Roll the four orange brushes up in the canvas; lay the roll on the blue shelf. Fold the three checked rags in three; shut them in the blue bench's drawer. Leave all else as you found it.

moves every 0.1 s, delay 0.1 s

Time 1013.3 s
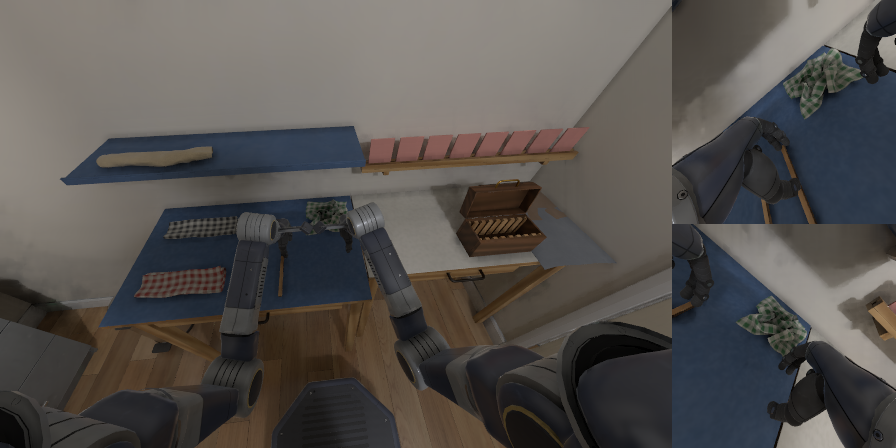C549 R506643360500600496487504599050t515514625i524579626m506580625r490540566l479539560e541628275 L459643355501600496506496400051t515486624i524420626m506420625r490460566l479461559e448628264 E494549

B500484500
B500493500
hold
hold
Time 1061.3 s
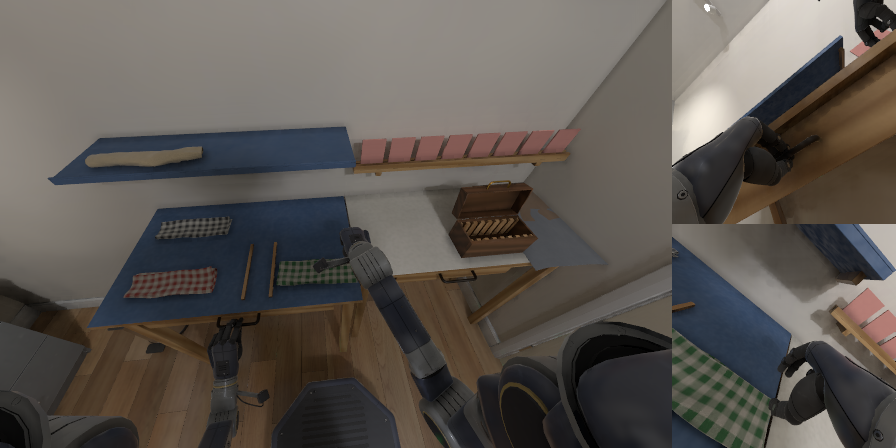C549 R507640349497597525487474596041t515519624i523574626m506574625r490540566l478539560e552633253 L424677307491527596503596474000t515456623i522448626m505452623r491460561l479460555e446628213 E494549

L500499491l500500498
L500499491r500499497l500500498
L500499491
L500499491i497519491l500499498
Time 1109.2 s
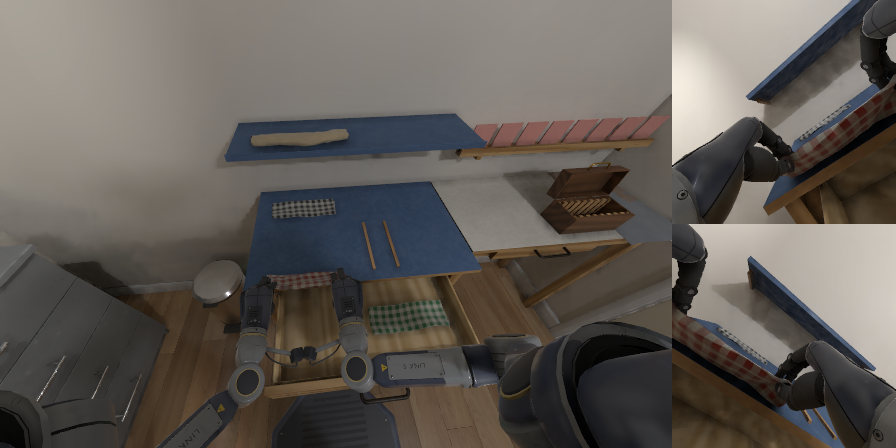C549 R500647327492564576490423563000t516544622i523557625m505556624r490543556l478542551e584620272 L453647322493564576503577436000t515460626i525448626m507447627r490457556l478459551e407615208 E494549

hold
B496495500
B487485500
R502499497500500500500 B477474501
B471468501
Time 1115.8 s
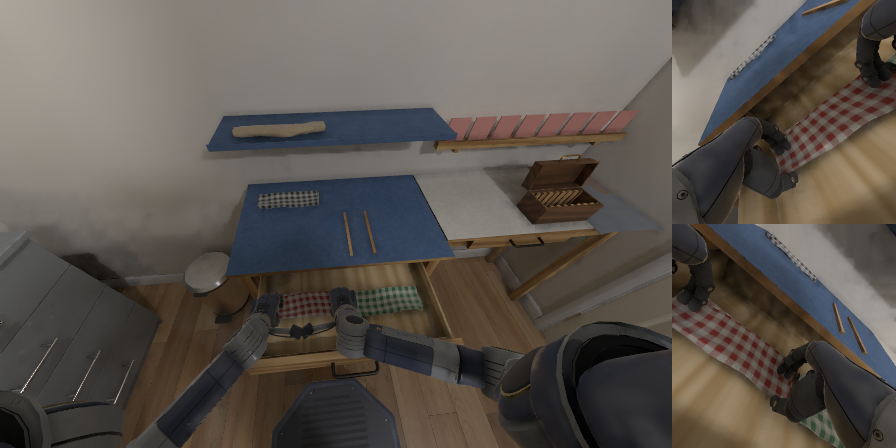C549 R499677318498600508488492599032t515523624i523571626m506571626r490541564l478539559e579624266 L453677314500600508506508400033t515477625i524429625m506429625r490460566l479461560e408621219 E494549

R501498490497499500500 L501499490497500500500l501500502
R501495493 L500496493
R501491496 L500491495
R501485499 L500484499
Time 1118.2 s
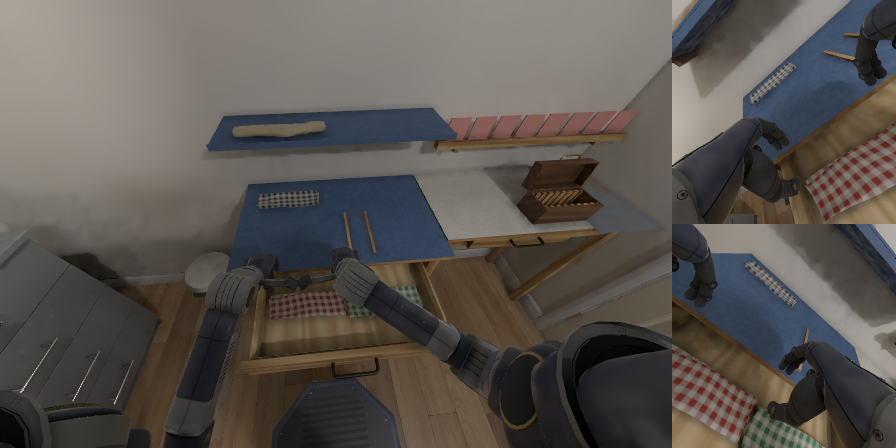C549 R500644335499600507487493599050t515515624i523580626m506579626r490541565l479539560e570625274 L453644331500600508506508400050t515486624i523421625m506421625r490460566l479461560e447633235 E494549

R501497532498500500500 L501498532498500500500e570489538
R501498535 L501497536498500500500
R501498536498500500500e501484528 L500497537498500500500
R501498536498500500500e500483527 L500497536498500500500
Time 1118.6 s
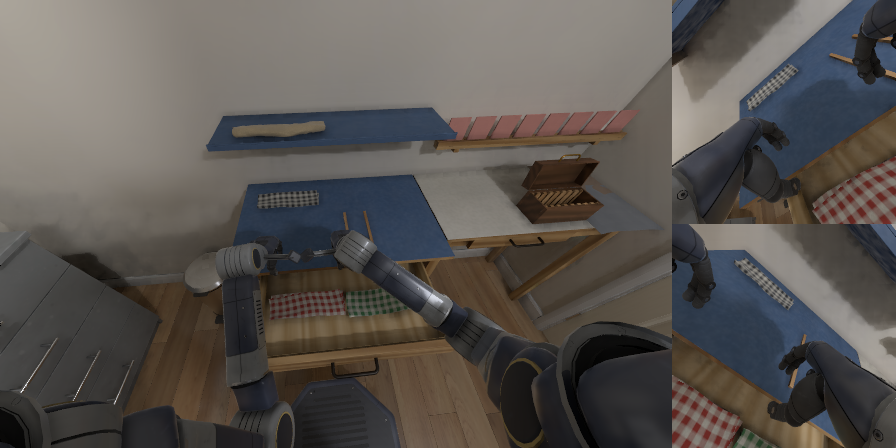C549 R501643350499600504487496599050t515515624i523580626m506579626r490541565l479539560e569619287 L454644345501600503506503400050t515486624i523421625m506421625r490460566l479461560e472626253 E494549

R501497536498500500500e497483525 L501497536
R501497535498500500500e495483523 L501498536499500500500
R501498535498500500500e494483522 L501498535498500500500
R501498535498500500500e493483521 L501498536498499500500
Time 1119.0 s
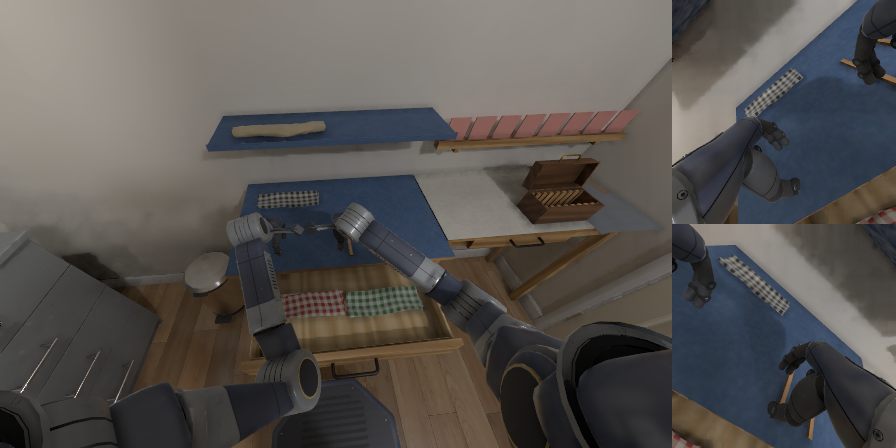C549 R501643364500600500487500599050t515515624i523580626m506579626r490541565l479539560e568613295 L454643359501600500505500400050t515486624i523421625m506421625r490460566l479461560e477619266 E494549

R501498535498500500500e491482521 L501498536498499500500
R501498536498500500500 L500498535498500500500
R501498535498500500500 L501498534
R501498530 L501498530499500500500
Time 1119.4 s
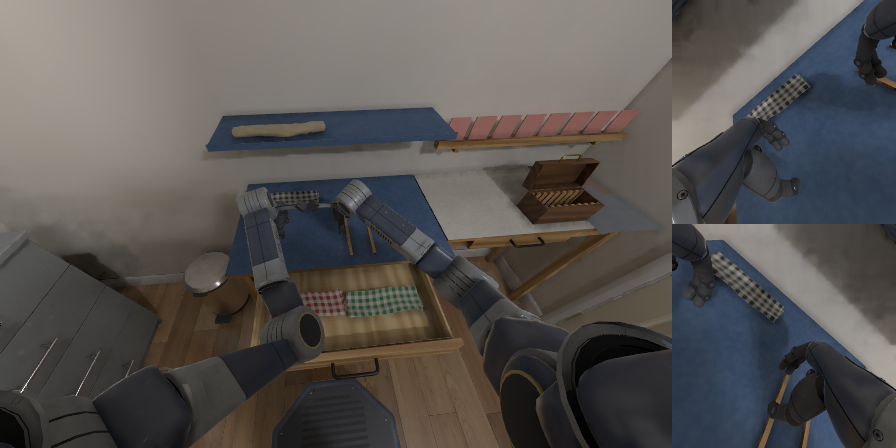C549 R502642382500600495487505599050t515515624i523580626m506579626r490541565l479539560e562603307 L454642377501600495506495400050t515486624i523421625m506421625r490460566l479461560e477607284 E494549

R501498524499500500500 L501499524499500500500
R501498516 L500499516
R500498509 L500499509500499500500
R500499503
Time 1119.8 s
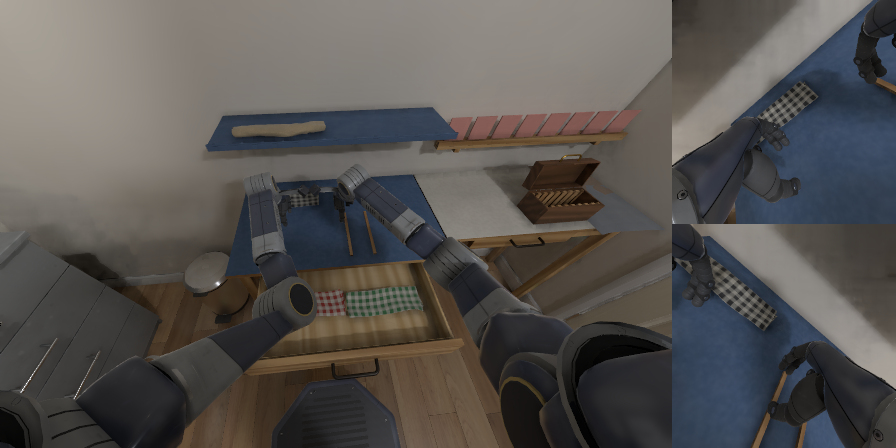C549 R502642392500600493487507599050t515515624i523580626m506579626r490541565l479539560e558598310 L455642387501600493505493400050t515486624i523421625m506421625r490460566l479461560e474602291 E494549

L500499500
L500499499
hold
hold
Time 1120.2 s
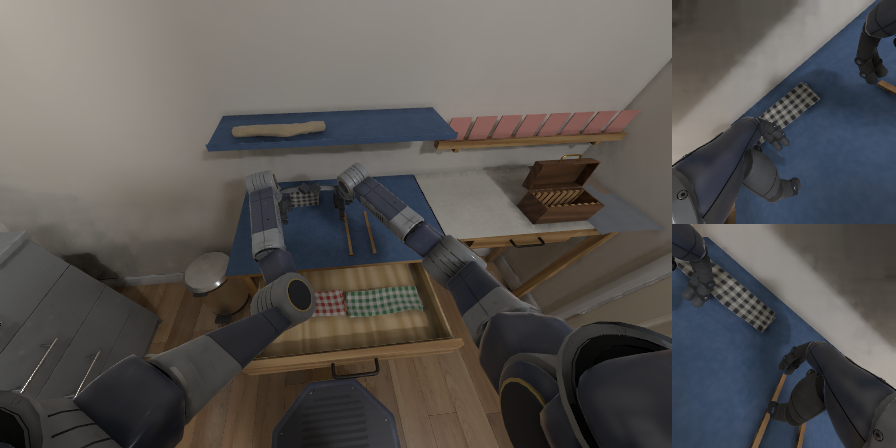C549 R502642393500600493487507599050t515515624i523580626m506579626r490541565l479539560e558598311 L455642388502600493506493400050t515486624i523421625m506421625r490460566l479461560e474601291 E494549

hold
hold
L499499498
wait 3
B502503500
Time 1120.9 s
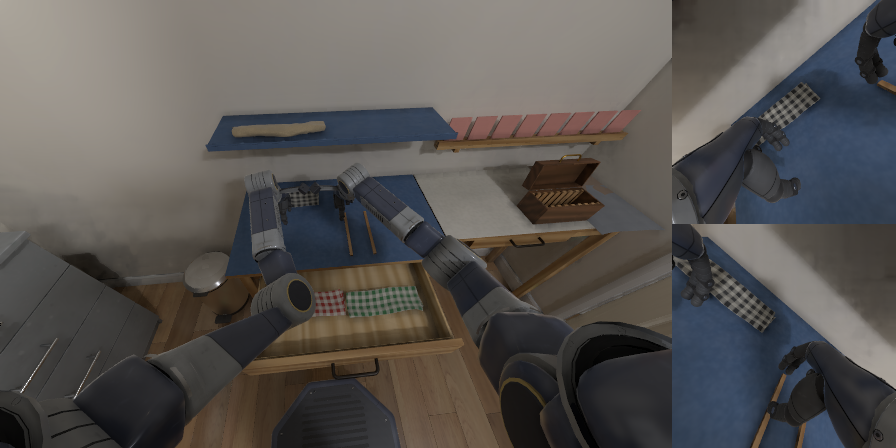C549 R502642392500600493487507599050t515515624i523580626m506579626r490541565l479539560e558598311 L455642388502600493506493400050t515486624i523421625m506421625r490460566l479461560e474602291 E494549

B510513500
B519525500
B527535500
B531540500
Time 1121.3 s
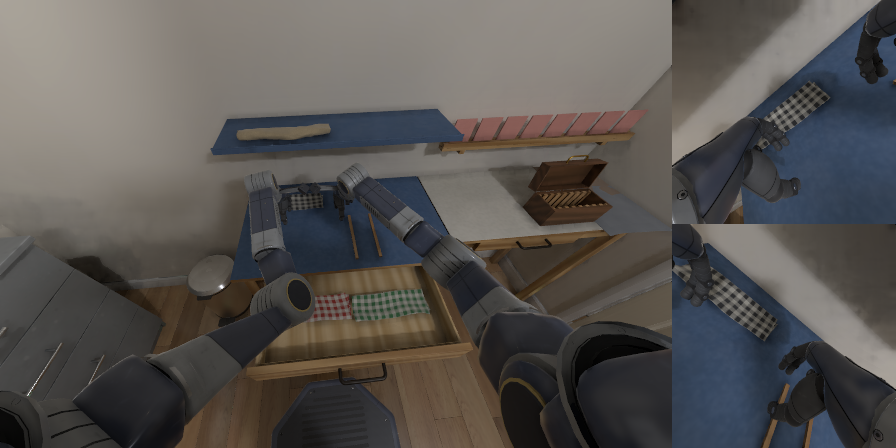C549 R501642393499600493487507599050t515515624i523580626m506579626r490541565l479539560e556598312 L453642389501600493506493400050t515486624i523421625m506421625r490460566l479461560e472602293 E494549

B531540500
B526534499
B518524499
B508511500
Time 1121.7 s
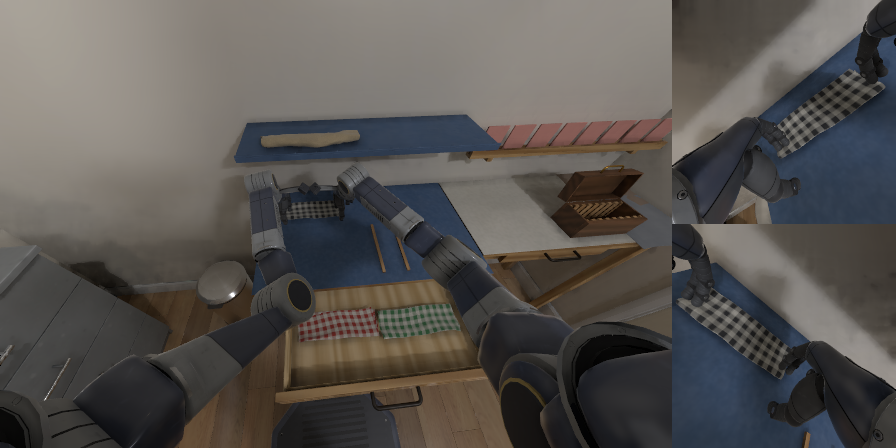C549 R503642392500600493487507599050t515515624i523580626m506579626r490541565l479539560e560598309 L456642387502600493506493400050t515486624i523421625m506421625r490460566l479461560e476602290 E494549

hold
hold
R501499499
hold
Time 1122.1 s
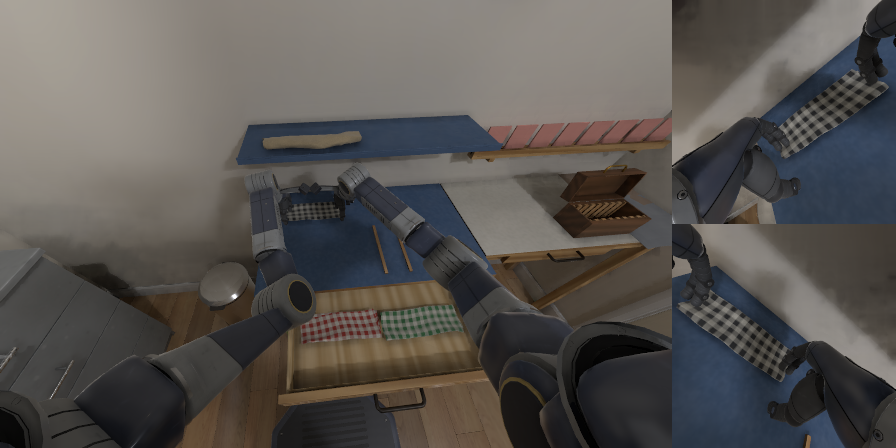C549 R502642393500600493487506599050t515515624i523580626m506579626r490541565l479539560e557598311 L454641388501600493506493400050t515486624i523421625m506421625r490460566l479461560e473602292 E494549

hold
hold
L501499498
hold
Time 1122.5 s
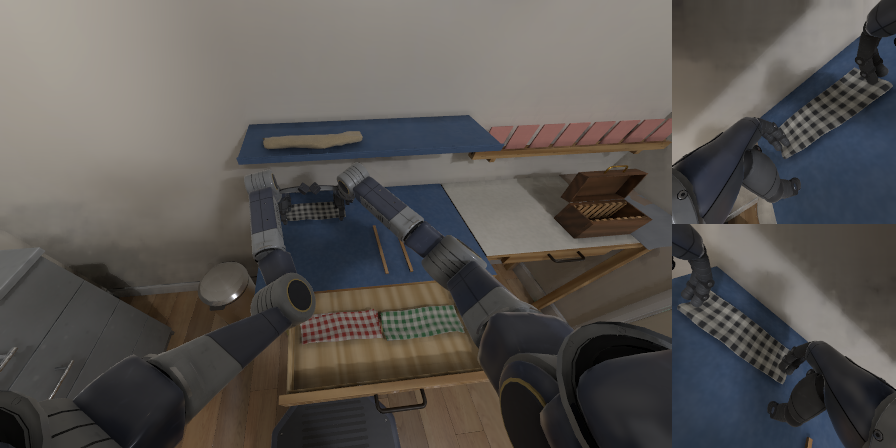C549 R502642392500600493487507599050t515515624i523580626m506579626r490541565l479539560e558598311 L455642388502600493506493400050t515486624i523421625m506421625r490460566l479461560e474602291 E494549

hold
R500502501 L499502501
R499506503 L499506504
R499508504499500500500 L499508506499500500500
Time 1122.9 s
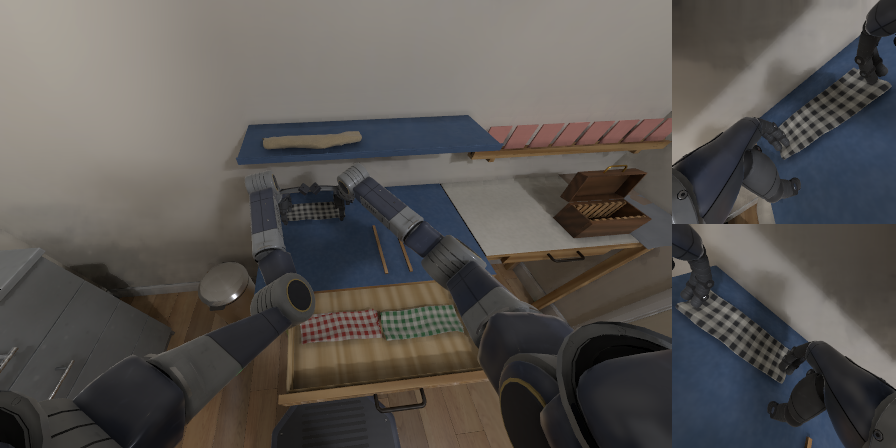C549 R503643393500600493487507599050t515515624i523580626m506579626r490541565l479539560e558598311 L455643389502600493506493400050t515486624i523421625m506421625r490460566l479461560e473601292 E494549

R499509505 L499509506
R500509506 L498509506
R500509506500500500500 L499510506
R499510504 L499511506500500500500
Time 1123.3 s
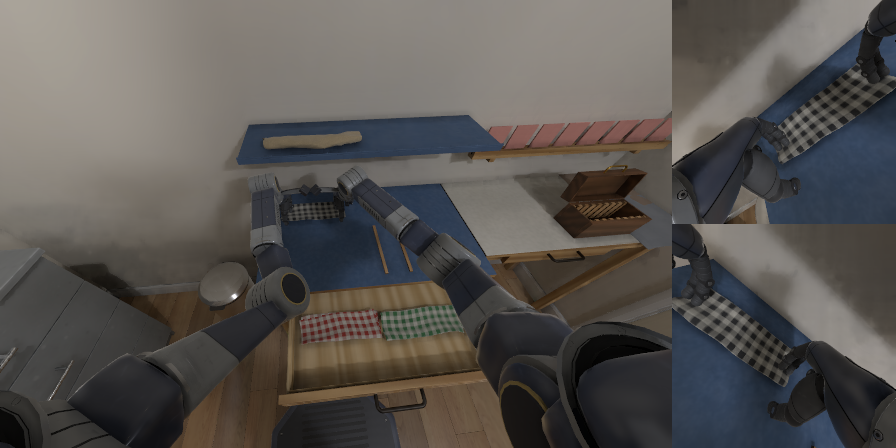C549 R502648396500600492487508599050t515515624i523580626m506579626r490541565l479539560e555597312 L454648392501600492506492401050t515486624i523421625m506421625r490460566l479461560e470600294 E494549

R499511503 L499511504
R500510501 L499509501
R500508499500500500500 L500508500500500500500
R500507499 L500507499
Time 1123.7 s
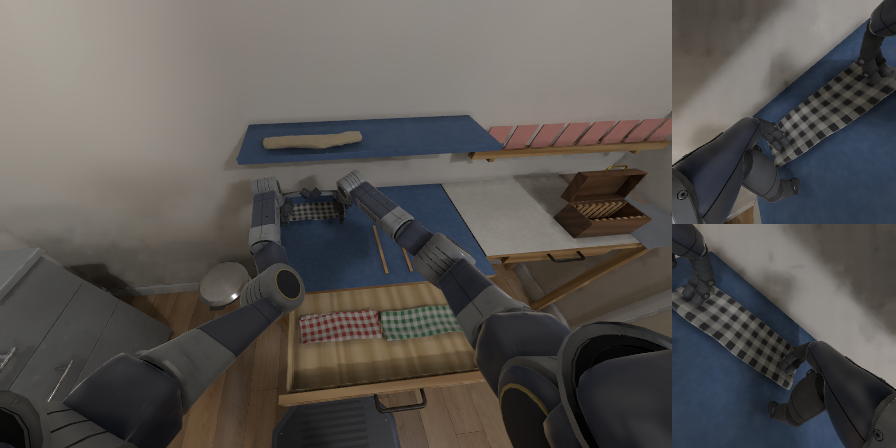C549 R502653397500600491487509599050t515515624i523580626m506579626r490541565l479539560e553597311 L454653394502600491506491401050t515486624i523421625m506421625r490460566l479461560e468600295 E494549

R500506499 L500505498
L500503498
Rm500501500
hold
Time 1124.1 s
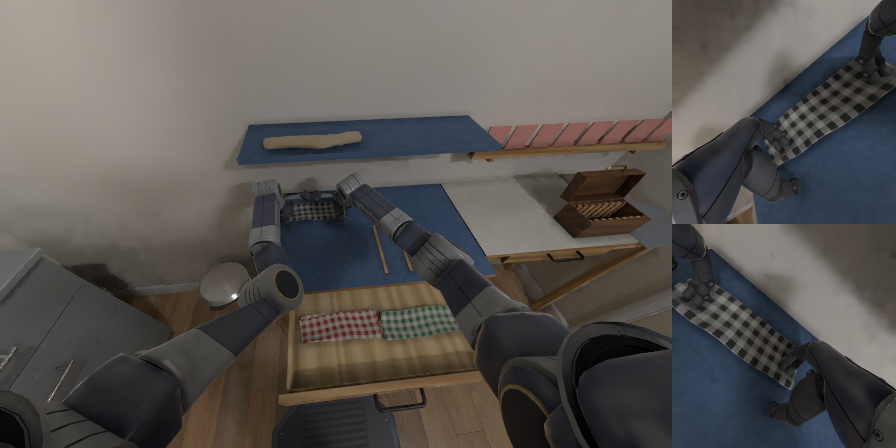C549 R502654398500600492487508599049t515514624i523579626m506579625r490541565l479539560e552598312 L454654394501600492506492401050t515486624i523421625m506421625r490460566l479461560e468600296 E494549

hold
Ri501500500 B499500500
Rm500502501 Li501499500 B492497500
B479491500
B466485500
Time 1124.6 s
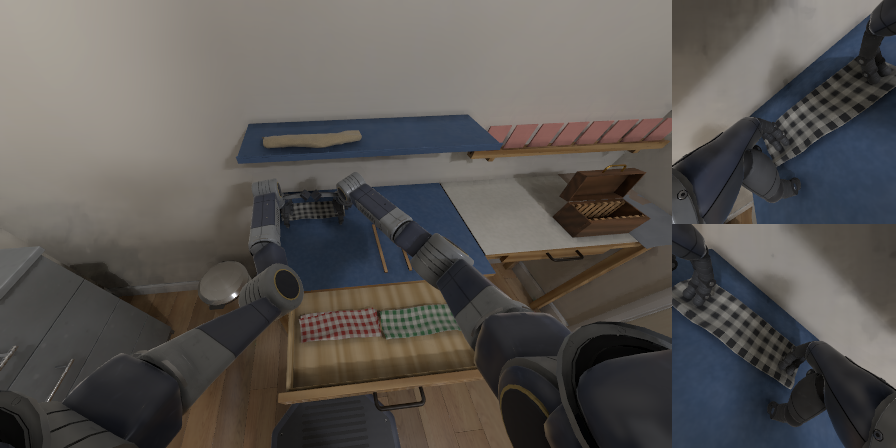C549 R502654397500600493487507599051t515514624i524580626m507580625r490541565l479539560e554597310 L454654394502600493506493400051t515486624i524420625m506420625r490460566l479461560e469600294 E494549

Lm500500501 B456481499
B450478499
L502502497 B451478499
Ri500500499m500499501 Li500501500 B457482500
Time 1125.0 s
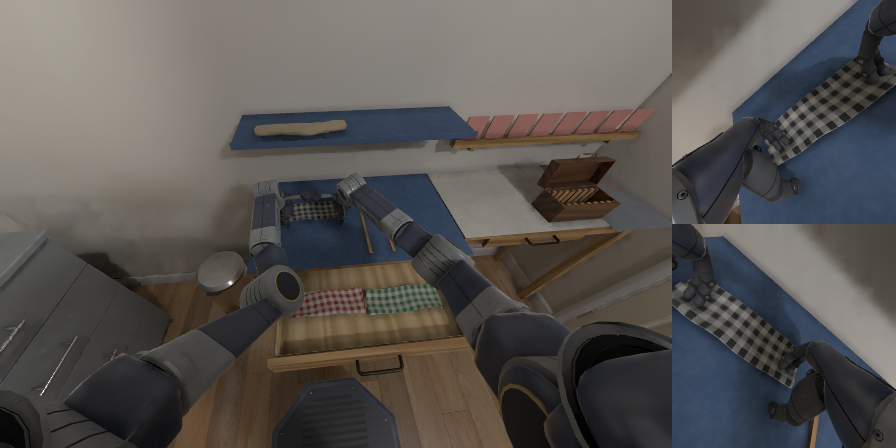C549 R502653398500600493487507599051t515514624i524579626m506581625r490541565l479539560e552598312 L454654394501600492506492400051t515486624i524420625m506420626r490460566l479461560e468600296 E494549

Ri499500500 Lm500501500 B467486500
B481492500
Rm500499500
Rm499498500
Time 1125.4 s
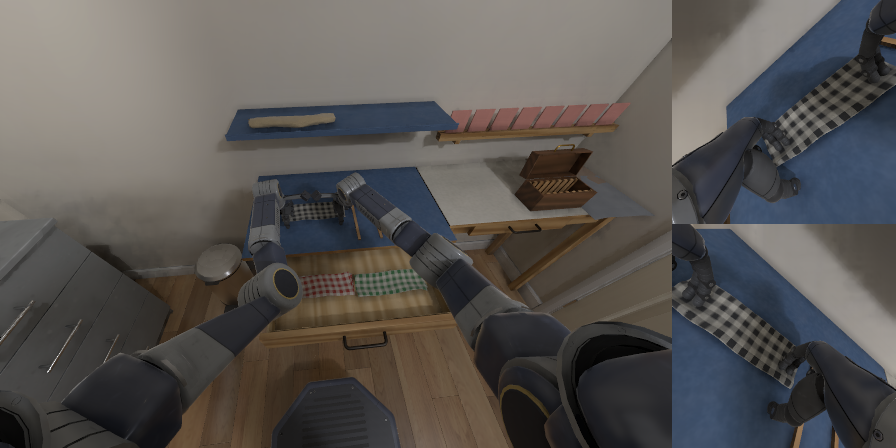C549 R502654399500600493487507599050t515514624i523579626m507580626r490541565l479539560e551598314 L453654395501600492506492401050t515486624i524421625m506421625r490460566l479461560e467600298 E494549

hold
R500502497i501501500m500502501 Li499498500
Ri501503500 Lm499497501
Rm501504501 Li499497501
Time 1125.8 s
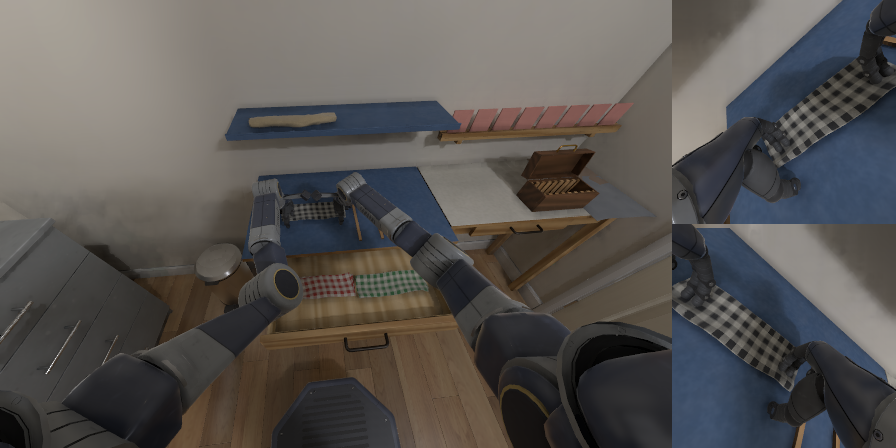C549 R502654398500600492487508599049t515514624i523579625m506577625r490541565l479539560e552598312 L454654394501600492506492400049t515486624i524421625m506422625r490460566l479461560e468600296 E494549

Ri501502500 Lm500497501
Rm500503501
Rm500503501 Li500498500
hold
R500500499500500500500m500504501 L500500499500500500500
R500500498 L500500498i501499500
R500500496i499500500 L500500496
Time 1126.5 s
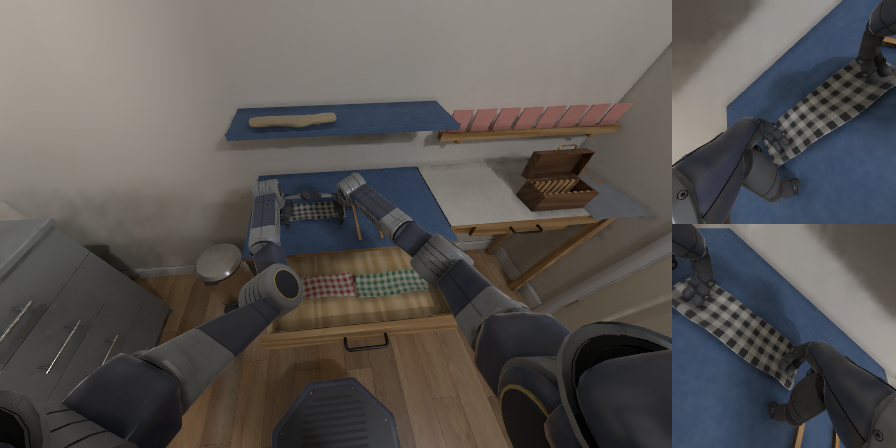C549 R502654398500600493487507599050t515514624i524580625m506579625r490541565l479539560e552598312 L454654394501600492506492400050t515486624i523420626m506421625r490460566l479461560e468600295 E494549

R501500492i499499500m501503501 L500500492
R501500489 L501500489
R502500486i500499500m501500500 L502500487i500501500
R502501485m500499500 L502500485
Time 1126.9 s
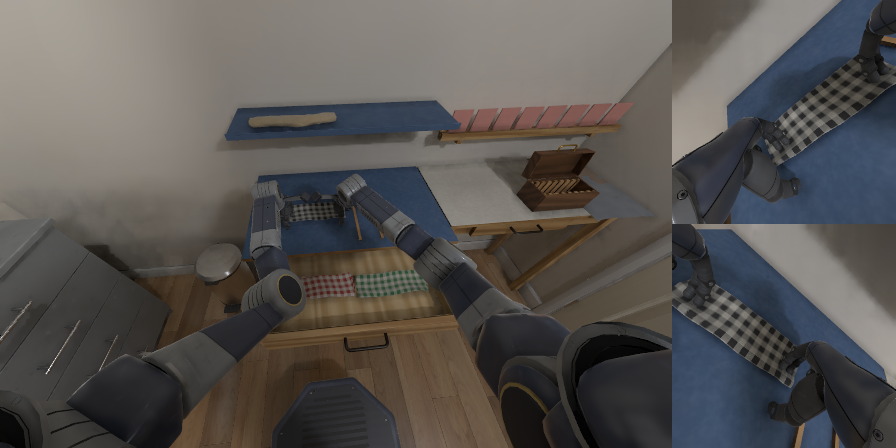C549 R502653395500600493487507599052t515514624i523580625m507583626r490541565l479539560e555601309 L454654391501600493506492400052t515486624i524420626m506419626r490460566l479461560e470603292 E494549

R502501483m500498500 L502500483
R502500482 L502500482m500501500
R502500482m500498500 L501500482
R502501482m499498500 L501500482m501502500
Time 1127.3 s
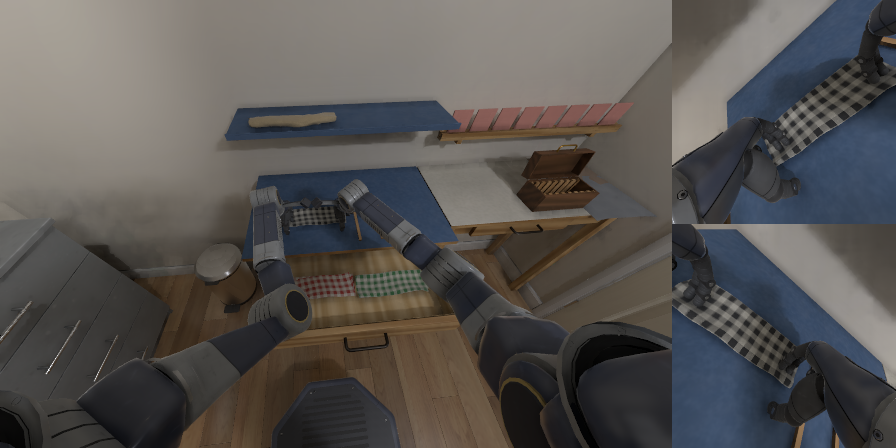C549 R503653388500600493487507599051t515514624i524579625m507581626r490541565l479539560e559605305 L455654384501600493506493400051t515486624i524420626m506419626r490460566l479461560e473608286 E494549

R501500482 L502500482
R501500482m499498499 L502500483
R502500482 L501500483
R502500483 L501500483m499501499
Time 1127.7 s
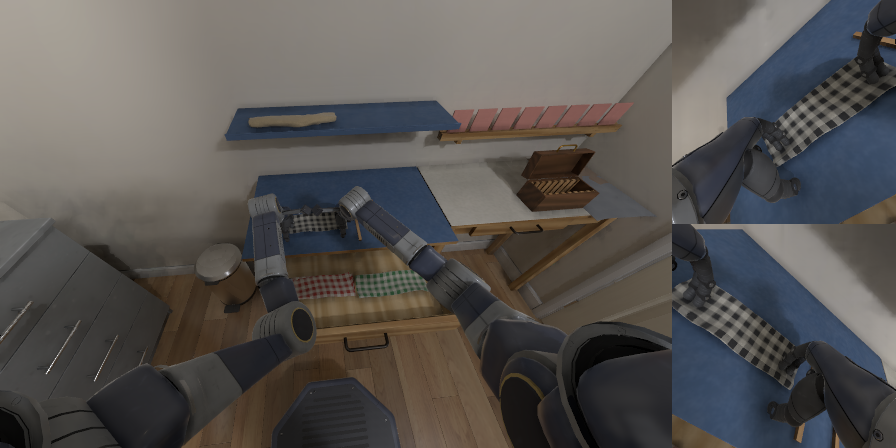C549 R504653382500600493487507599050t515514624i524579625m506580625r490541565l479539560e562608302 L456654377501600493506493400051t515486624i524420626m507420626r490460566l479461560e474612281 E494549

R501500483e507505493 L501500483
R501500483m501499500 L502500483e504506488
R501500483m501500501 L502500482e504505488
R502499483 L501500482
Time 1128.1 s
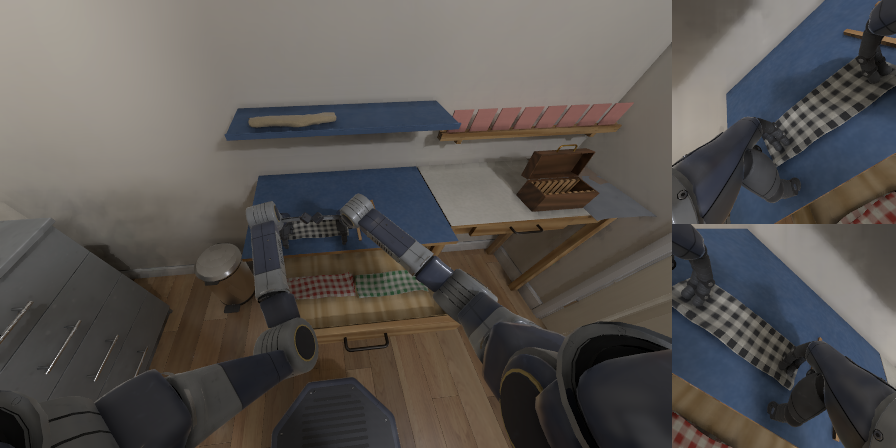C549 R504654373500600493487507599050t515514624i524579625m506579625r490541565l479539560e566613297 L457654369501600492506492400050t515486624i524420626m506421625r490460566l479461560e476616273 E494549

R502500483 L501500483
R501500483 L501500483i499500500
R501500483 L501500483m500500501
R501500483 L502500483
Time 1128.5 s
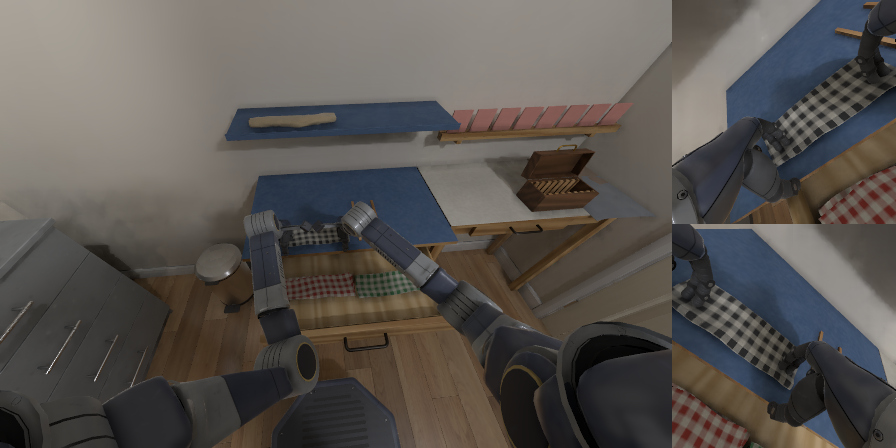C549 R505654367500600493487507599050t515514624i524579625m507579626r490541565l479539560e567615293 L457654363501600492506492400050t515486624i524420626m506421625r490460566l479461560e476619268 E494549

R502500483 L502500483
R502500483 L501500483
R501500484m499500500 L501500484
R501500486 L501500486
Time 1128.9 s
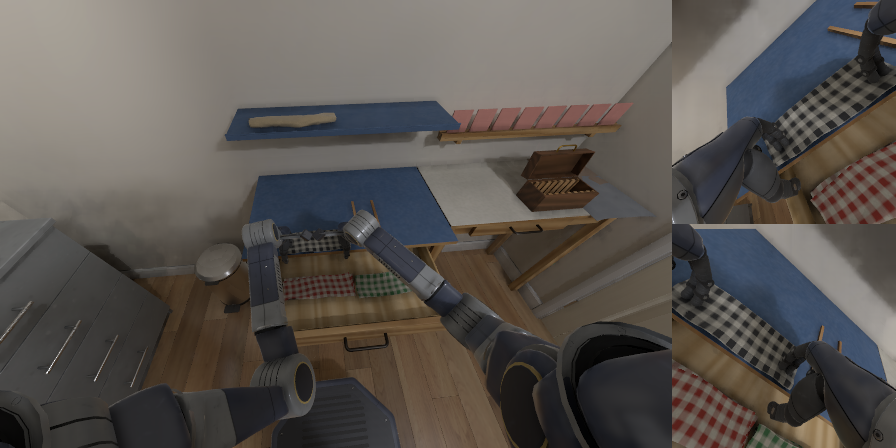C549 R506654360500600493487507599050t515514624i524579625m507579626r490541565l479539560e568619288 L458654356501600493506492400050t515486624i523420626m506421626r490460566l479461560e474623261 E494549

R501500489 L501500489
R500500492 L501500492
R500500494e502500500 L500500494
L500500496m500500499
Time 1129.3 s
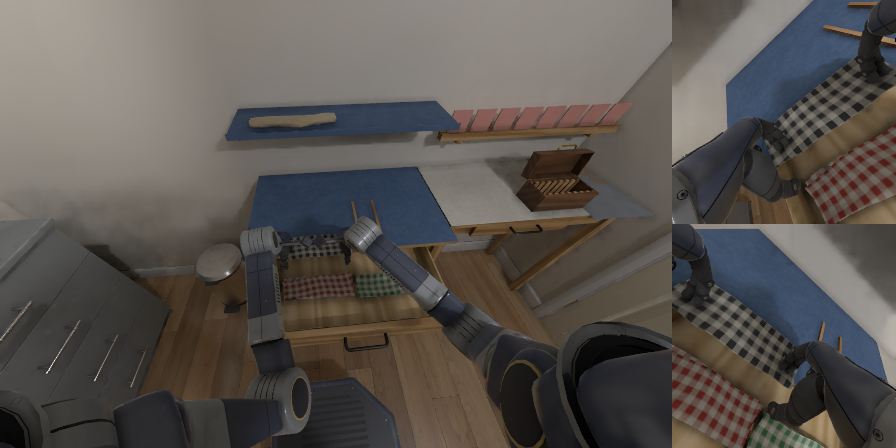C549 R506654355500600493487507599050t515514624i524579625m506579625r490541565l479539560e569621284 L458654351501600492506492400050t515486624i523420626m506421626r490460566l479461560e472625257 E494549

L500500498
R500500499
Rm501500499 Li501500500
hold
R500500499503500500500t500507500i500493500m500493500 L500500499503500500500t500493500i500507500m500506501
R500500499509500501500t500502500i500499500m500500501 L500500499509500501500t500499500i500502500m500502501
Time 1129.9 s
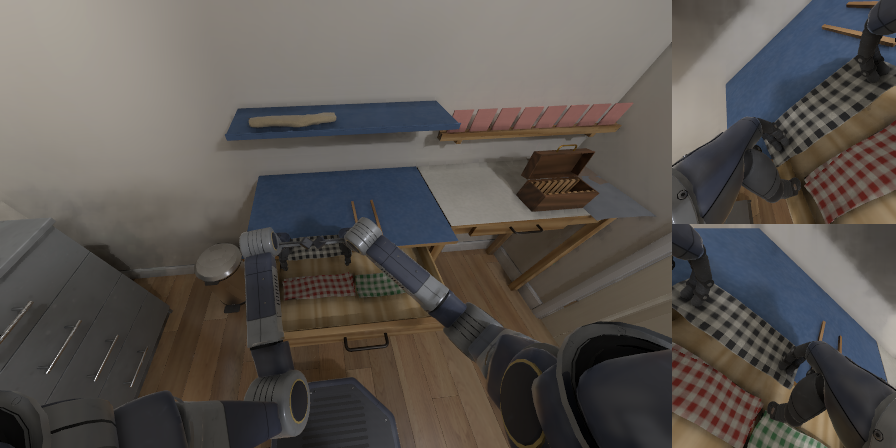C549 R507654355500600493487507599050t515514624i524579625m507579625r490541565l479539560e569621283 L458654350501600493506493400050t515486624i524421626m506421625r490460566l479461560e472626255 E494549

R500500498514500502500t500507499i500497500m500498500r500500499l500500499 L500500498514500502500t500494500i500503500m500502500r500499499l500500499
R500499498516500502500t500504500i500495500m500495500r500499501l501500500 L500500498516500502500t500496500i500506500m500505500l500501500e477512469
R499499499517500501500i500495500m500495500 L499500499516500501500i500506500l500501500
R499502500517500501500t500503500i500495500m500495500r500500501 L499501500516500501500t500496500i500506500m500505500
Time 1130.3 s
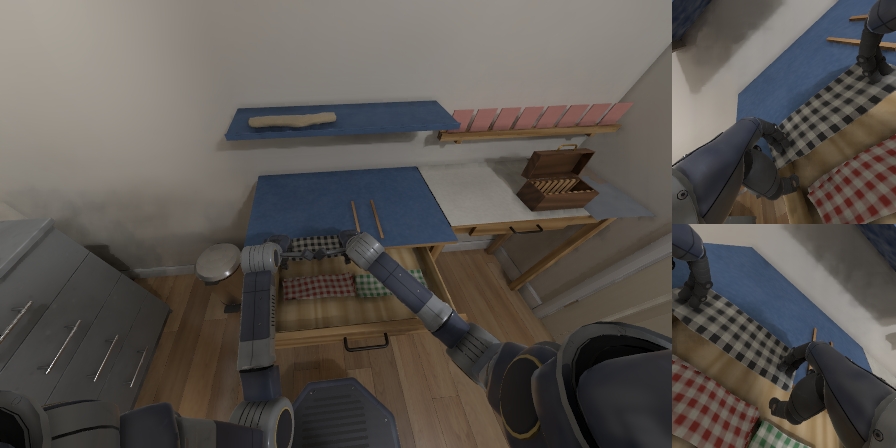C549 R507654355498599514487486598037t515521624i524573625m506573625r490540566l479539560e568627270 L458654351499599514506514401037t515480625i524428626m506427625r490459566l479461559e461631243 E494549

R500503501516500502500t500504500i500496500m500496500e490511463 L499503500517500501500t500498500i500501500m500501500r500500501
R500503500516501502500t500505499m500497499r500500499l500500499 L499503500517500502500t500494499i500504499m500503499r499500500l500499499
R499502500516501501500t499500500i500499500m500499500r500500499l499500500e481507461 L500502499516500502500t500499500i500501500m500502500l500499500
R499502499514500501500t500502500i500498500m500499500e498502478 L501503498514500501500t500497500i500502500m500502500
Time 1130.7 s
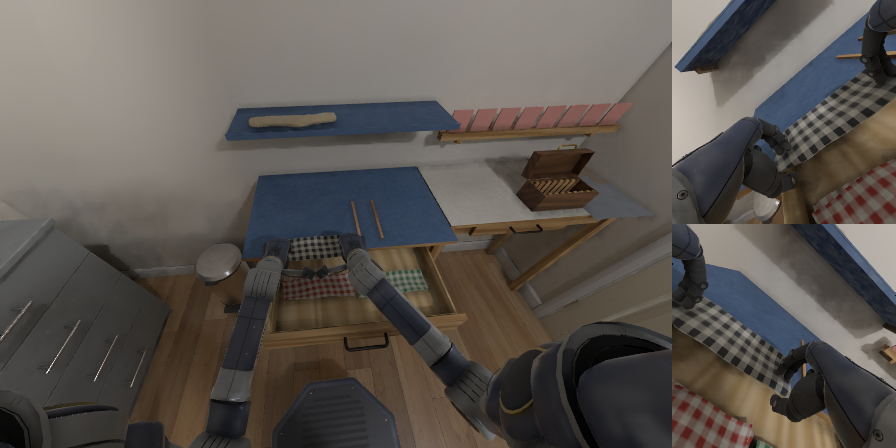C549 R506655357495592538488462592028t515526624i524568625m506569625r490540566l479539559e561632252 L458655352496592538505538408029t515475624i524432625m506431625r490459566l478461559e441632233 E494549

R501502499513500501500t500506499i500496499m500496499r500500498l500500498 L500503498513500500500t499500500i500499500
R502504499513500501500t500501500i500499500m500499500r500500501l501500500 L500503499513500501500r501500500
R501505498515500502500t500498500i500502500 L500504498515499501500
R501505498516500502500m500502501 L500504498516499501500e488496494
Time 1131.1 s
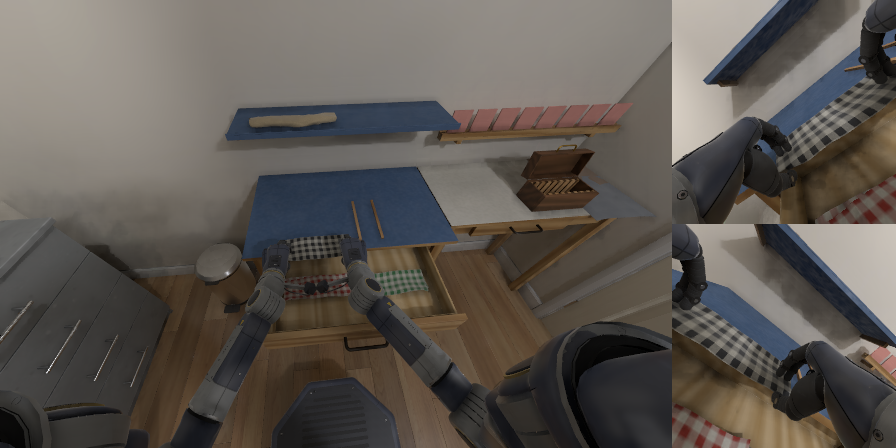C549 R506656357494582557488443581023t515528624i524566625m506567625r490540565l479539559e568631249 L458656353494582557504557418028t515475624i524432625m506432625r490459566l478461559e430631229 E494549

R500504498515500502500 L501504498515500501500t501500500e488497498
R500503499515500502500 L501504499515500501500e490498502
R500503500516501502500 L500504500516500502500
R499502499513500501500 L501501500514501501500
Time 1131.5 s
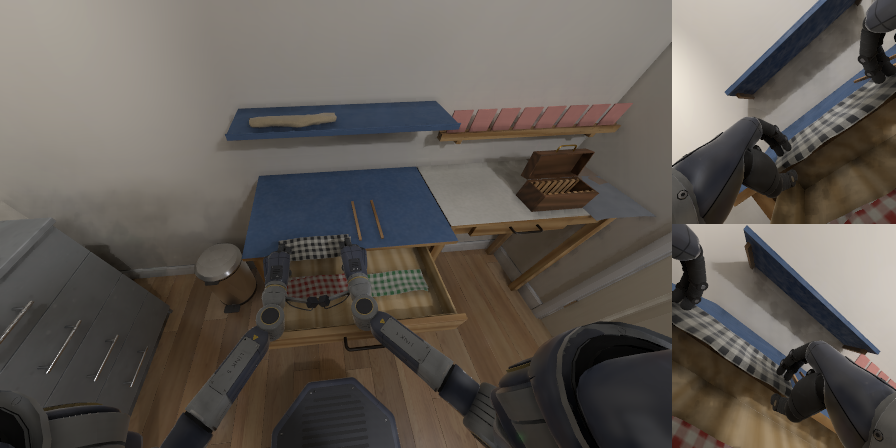C549 R507657358492566574490425566028t515525624i524568625m506568625r490540566l479539560e571630251 L458658353493567574503574433028t515475624i524432625m506432625r490459566l478461559e425630230 E494549

hold
R501499499502500501500
hold
hold
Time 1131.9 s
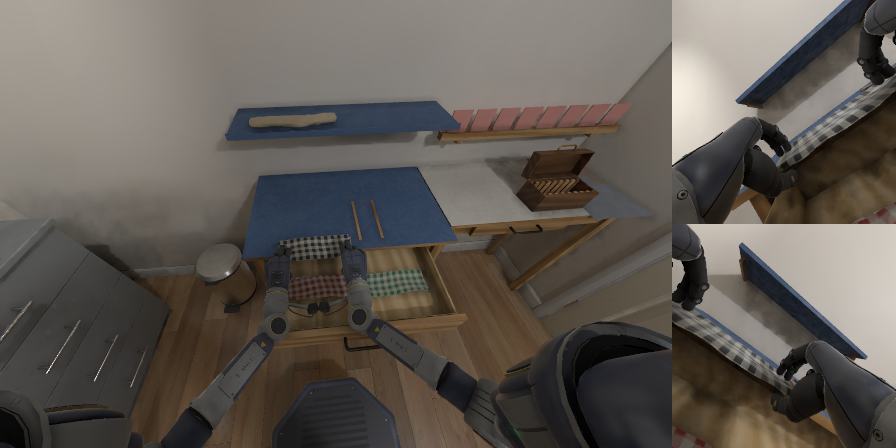C549 R506657358491559580491420559028t515525624i524568625m506568625r490540566l479539560e571630252 L458658353493560580502580440028t515475624i524432625m506432625r490459566l478461559e425630230 E494549

R500499500
hold
hold
R500500500501500500500t500504500i500496500m500495500 L500499500502500500500t500496500i500504500m500505500
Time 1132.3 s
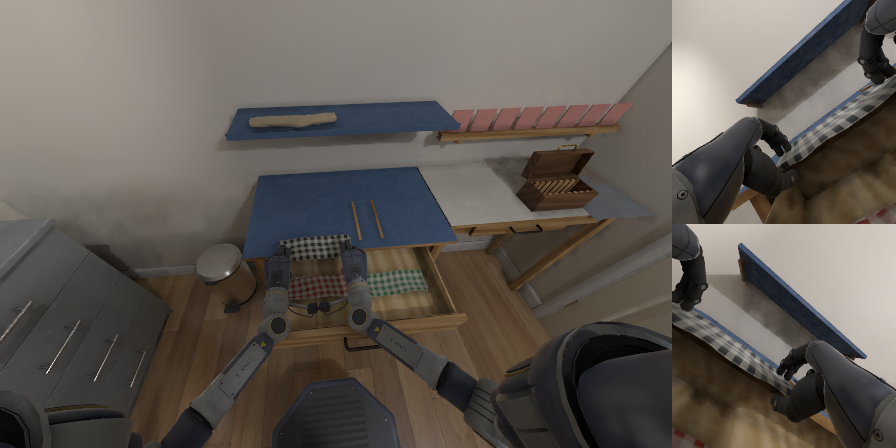C549 R506657358491559580491419559028t515525624i524568625m506568625r490540566l479539560e571630252 L458657353493560580502580440028t515475624i524432625m506432625r490459566l478461559e425630230 E494549

R500500501502500500500 L501499501504500500500
R500499500503500500500i500496500m500495500e496501499 L501499501504500500500t500496500i500504500m500505500
R500498500503500500500t500503500i500496500m500495500 L500498500t500496500i500504500m500505500
Ri500496500m500495500 L500498499501500500500i500504500m500505500
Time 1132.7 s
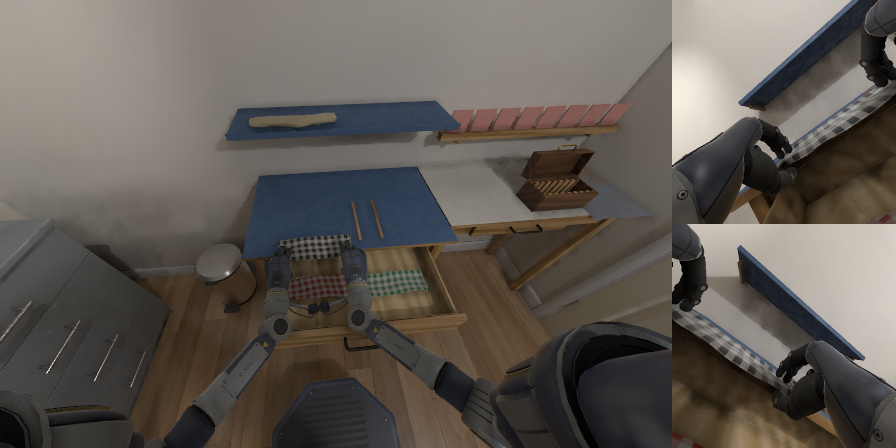C549 R506657359491557582491418556019t515529624i524564625m506563625r490540566l479539560e570630251 L458657354493556582502583444019t515471624i524436625m506437625r490459566l478461559e425630231 E494549

R500498499t500503501i500495500m500495500 L500498499t500497500i500504500m500505500
R500498499499500500500t500503500i500495500m500495500 L500498499499500500500t499496500i500505500m500505500
R500498499498500500500t500504500i500495500m500495500 Li500505500m500505500
R500498499498500500500t500505500i500495500m500495500 L500498499498500500500t500495500i500505500m500506500
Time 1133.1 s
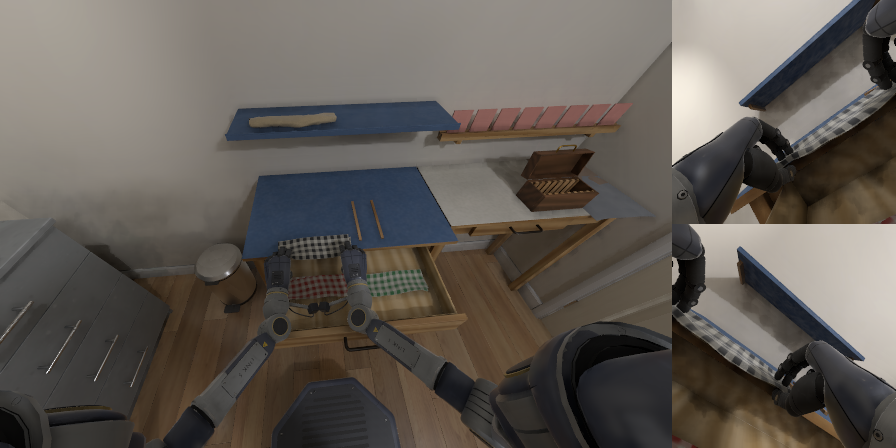C549 R506657359491557581491418557009t515533624i524557625m506556626r490540566l479539560e570630251 L458657354493557582502582443011t515468625i524441626m506443626r490459566l478461559e425630231 E494549

R500498500498500499500i500495500m500495500 L501498500498500500500t500494500i500506500m500507499
Rt500504500i500495500m500494500 Lt500492500i500506500m500508499
Rt500505500i500494500m500493499 Lt500497499i499507499m500508498
Rt500506500i500494499 Li499508498m500503498
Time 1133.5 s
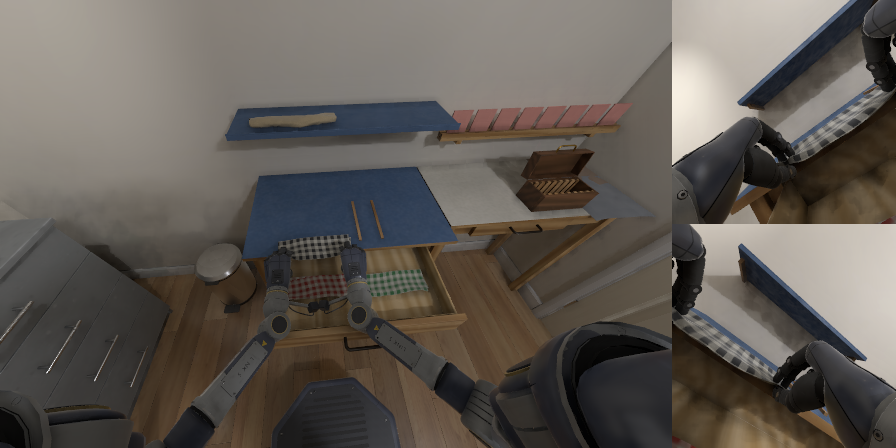C549 R506656359492559580490419558003t515535625i524553626m507552627r490540566l479539560e569630251 L458656354493558581502581442006t515468626i525446626m507447627r490459566l478461559e425630231 E494549

Ri499494498m499497498 Lt501489498i499504499m499504498
Rt500511497m499492496r500500499l500500499 Lt502482496i498505498m499506497r500500499l501500499
Rt501517494i497492497m498488495r500500497l500500498 Lt502477494i497507497m499509496r500500497l501500497
Rt501521492i496490496m498486494l500500497 Lt502477492i497509496m499511494
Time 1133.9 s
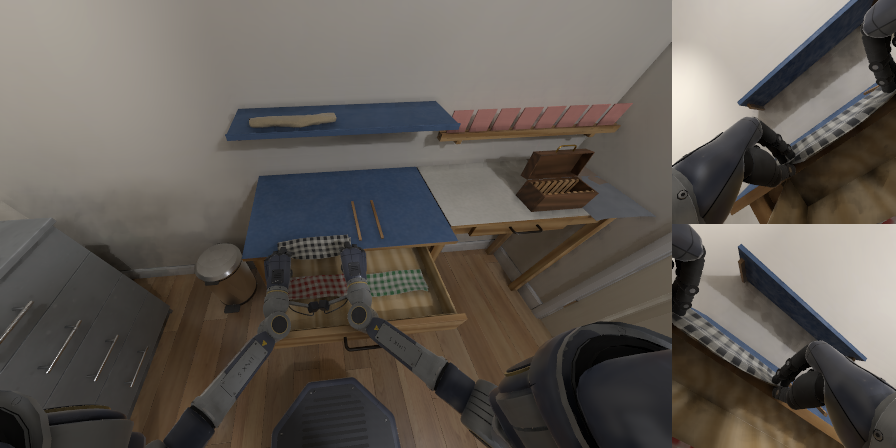C549 R506656359492559581490419558000t516537626i525551626m507552627r490540565l479539559e569630251 L458656354493558581502581442003t514465626i524447626m506447627r490459564l479461558e426630231 E494549

Rr500500497 Lr499500497l501500497
Ri497490496r500500497l501501497 Lr499500497l500500498
Rr500500497 Li498511496l500500498
Rr500500497l501501498 Lr500500497l500500498
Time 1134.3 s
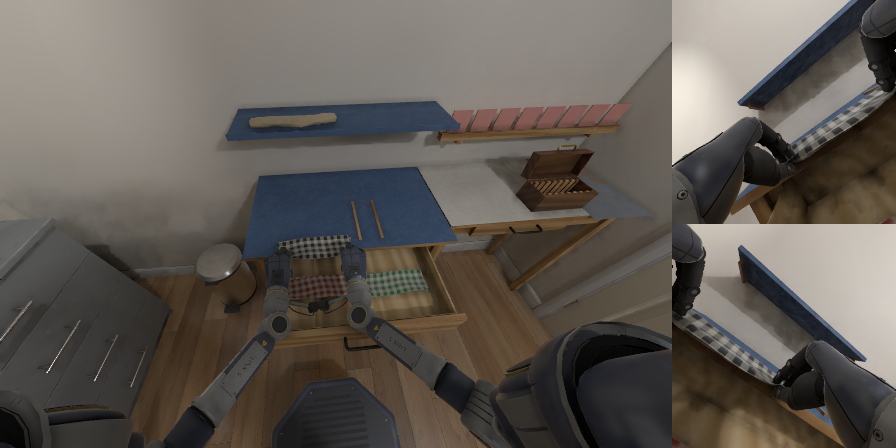C549 R506656359492559581490419558000t515537625i524551626m502551627r490540561l479540555e569630251 L459656354493558581502581442002t514464626i524446626m506447627r490460561l479460555e426630231 E494549

Rr500500497l500500498 Ll500499498
Rl500500498 Lr500499497l500499498
R502502499r500501498l500500498 L500500499499500500500l500499498
R502501498r500501498l500501498 L500499498r500499498l500499498
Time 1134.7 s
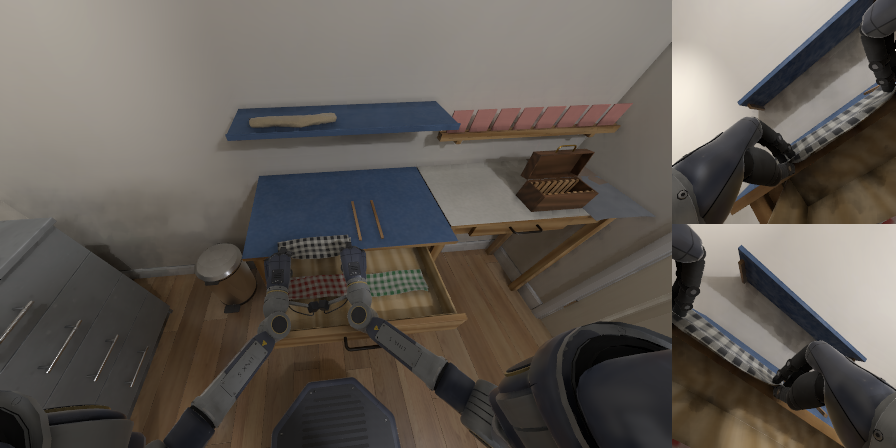C549 R506656359492559581490419558000t515537625i524550626m502551627r490540558l479540553e570630251 L458656354493558581502581442002t515464626i525447626m506447627r490459558l478459552e426630231 E494549

R503499496 L501497496r500499498
R503497494499500500500r499501499 L502495494l500499499
R503494493l500501499 L502494492499500500500r500498499
R504493491498500500500r500502499 L502492491
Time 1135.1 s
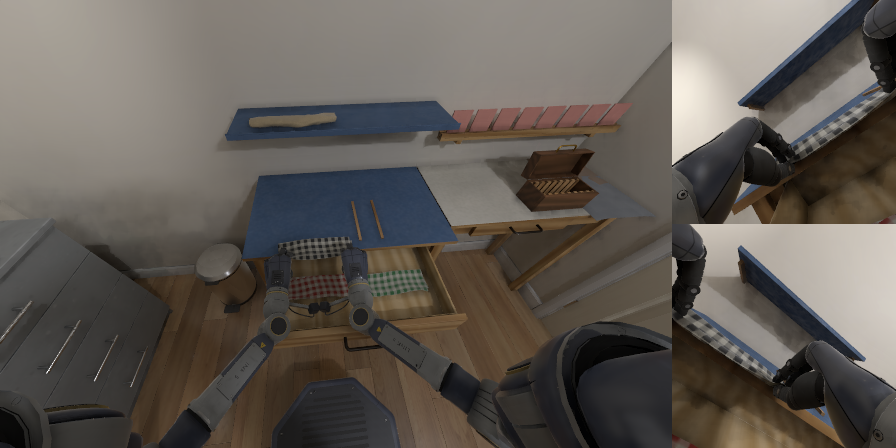C549 R507654357492559580490420559000t516538625i524551626m503548626r490541557l478541551e573629251 L459655352493559580502580441001t515464626i525448626m506447627r490458556l478458551e423629229 E494549

R503491488497500500500 L502490488498500500500
R502489486497500500500 L501489486496500500500
R501489485496500500500e515494503 L501489485495500500500
R502490485494500499500e515493504 L502490485495500499500
